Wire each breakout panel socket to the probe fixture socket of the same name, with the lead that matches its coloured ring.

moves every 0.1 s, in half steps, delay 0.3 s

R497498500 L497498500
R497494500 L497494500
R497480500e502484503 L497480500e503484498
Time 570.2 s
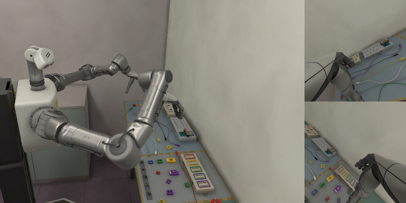C525 R524639511500600500592500539104t509490633i525612635m507613635r489613631e481630427 L481661636500600500408500461104t509510633i525388635m507387635r489387631e390647674

R497464500e502466503 L497464500e502466499
R497450500e502454503 L497452500e502454499
R494446499e502452506 L497446500e505452496
R497444500e503452508 L497444500e506452498
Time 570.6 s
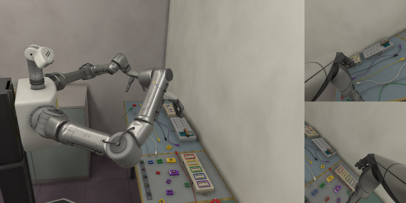C525 R524636511500600500592500539104t509490633i525612635m507613635r489613631e481629427 L481658637500600500408500461104t509510633i525388635m507387635r489387631e391646674

R498452501e503460508 L497452500e505458496
R497458500e504462505 L498458501e503462498
R497462500e501462502 L498462501e502462499
R497470500e500468500 L497472500e500468497
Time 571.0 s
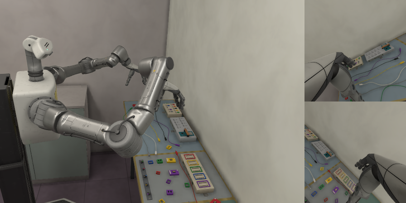C525 R524625511500600500592500539104t509490633i525612635m507613635r489613631e481618428 L481647636500600500408500461104t509510633i525388635m507387635r489387631e391635674

hold
hold
hold
hold
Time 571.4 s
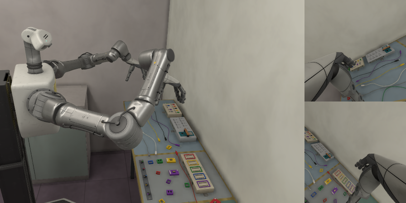C525 R524618511500600500592500539104t509490633i525612635m507613635r489613631e481609427 L481640637500600500408500461104t509510633i525388635m507387635r489387631e390626674

hold
L496496498
Ri498500500m499491500r500498500
Ri496500500m498468493r499474500
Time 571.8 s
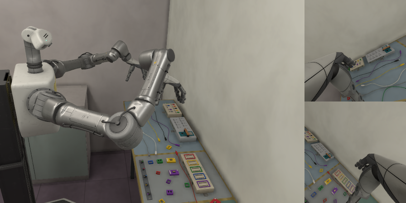C525 R524618511500600500592500539104t509490633i525612635m507613635r489613631e481609427 L481640637500600500408500461104t509510633i525388635m507387635r489387631e390626674

Ri493500500m499444471r499442481
Ri494500500m501451453r500439454
Rm503473457r501464445
Rm502492476r501489467
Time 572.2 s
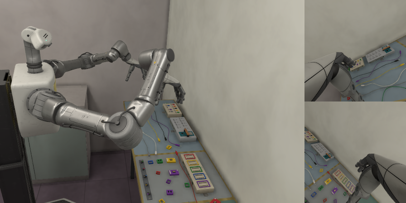C525 R524618511500600500592500539094t509490633i522612635m504587631r488594632e481609427 L481640636500600500408500461104t509510633i525388635m507387635r489387631e390626674

Rm500498491r501498489
Rm500499497r501500494
hold
Rr500501497
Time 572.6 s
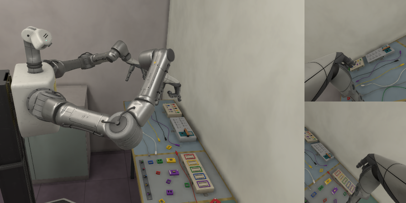C525 R524618511500600500592500539074t509490633i517612634m507548581r489543576e481609427 L481640636500600500408500461104t509510633i525388635m507387635r489387631e390626674

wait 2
R496500501
R496504508501502502500
R493512521502506503500e508502514
R492520535504512505500e513498523
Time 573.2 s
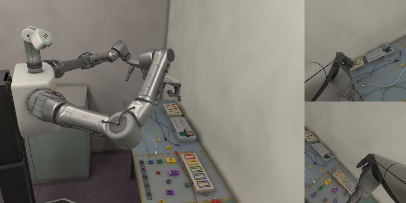C525 R524618511500600500592500539074t509490633i517612634m507547580r489543571e481609427 L481640636500600500408500461104t509510633i525388635m507387635r489387631e390626674

R487528548507516505500e518498532
R483538559508520507500e519498533
R478548569509522508500e522496544
R473554575510526510500e524492553
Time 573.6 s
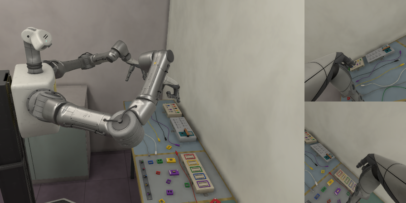C525 R523623518496600503595502532074t509490633i517612634m507547580r489543571e484609431 L481640636500600500408500461104t509510633i525388635m507387635r489387631e391626674

R469560580512530508500e525494557
R464566580512532506500e523488561
R457572578511534504500e522486567
R455576572511536501500e520480573
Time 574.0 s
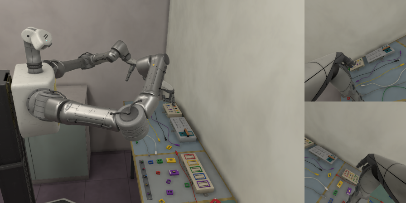C525 R518633533492599510599507515074t509490633i517612634m507547580r489543571e487607439 L481640636500600500408500461104t509510633i525388635m507387635r489387631e391626674

R454578564513538500500e517476576
R453578553513538497500e512472577
R454576539513538494500e508468578
R460572524514538492500e504468576
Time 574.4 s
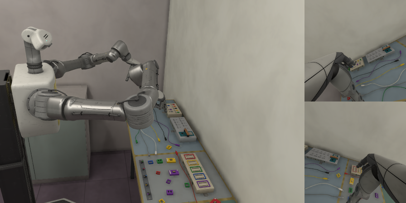C525 R510650550493598521599509490074t509490633i517612634m507547580r489543571e492604453 L481640637500600500408500461104t509510633i525388635m507387635r489387631e391626674

R467568510514538492500e500466574
R475564497514536489500e496468575
R483556485514534486500e494468566
R490546475513532484500e492468560
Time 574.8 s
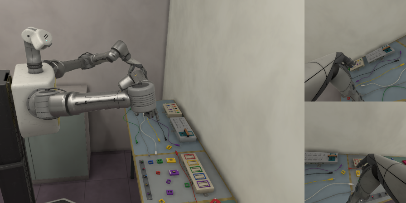C525 R501667558506595531593507463074t509490633i517612634m507547580r489543571e494597469 L481640637500600500408500461104t509510633i525388635m507387635r489387631e391626674

R495536468513530484500e488468558
R500526464513526484500e485468552
R506518462513522484500e485472545
R510512464510520487500e487476538
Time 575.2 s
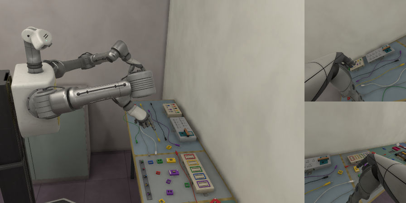C525 R499680555526589538580502440074t509490633i517612634m507547580r489543571e492587487 L481640637500600500408500461104t509510633i525388635m507387635r489387631e391626674

R508508468508516488500e489482532
R507504474508514491500e490486526
R505500481505510493500e492490519
R503498488502506496500e496494511
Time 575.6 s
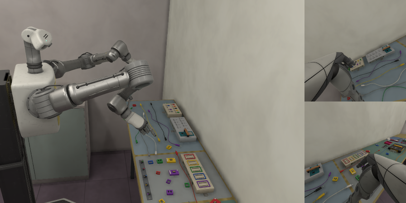C525 R502683548540582541571500430074t509490633i517612634m507547580r489543571e489583494 L481640637500600500408500461104t509510633i525388635m507387635r489387631e391626674

Re499500506
hold
hold
hold
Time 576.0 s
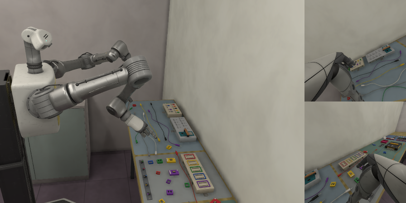C525 R503683545546579541567500426074t509490633i517612634m507547580r489543571e487580498 L481640637500600500408500461104t509510633i525388635m507387635r489387631e391626674

hold
hold
R498498497
R496498495
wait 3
